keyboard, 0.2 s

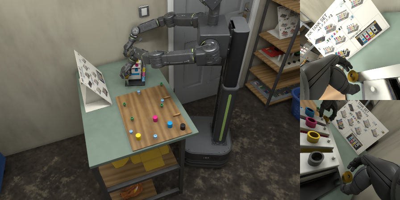R -249 1031 1652, 0 100 0, -81 0 -58, 44, tips 12 11 104, 20 68 105, 5 68 105, -9 34 55, -18 33 50. L -251 1031 1363, 0 100 0, 89 0 45, 45, tips 13 -11 105, 20 -68 105, 6 -68 105, -8 -34 55, -18 -33 50. Base. Camera 1127, -5 69 72, 100 7 0

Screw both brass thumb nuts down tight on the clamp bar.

R> d1 s1 x8 thumb 0 5 0 index 0 -6 0 middle 0 -5 0 L> a2 w1 x7 thumb 0 -6 0 index 0 5 0 middle 0 4 1
